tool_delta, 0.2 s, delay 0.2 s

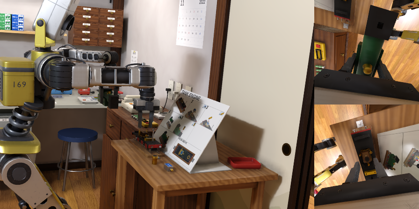R -23 431 1757, 0 100 0, 92 0 39, 40. L -209 355 1878, 0 100 0, -92 0 -39, 56. Base. Camera 537, 1 19 98, 100 -7 0

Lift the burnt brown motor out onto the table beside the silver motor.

R501500510500500500500 L500500499500500500489 B500500500
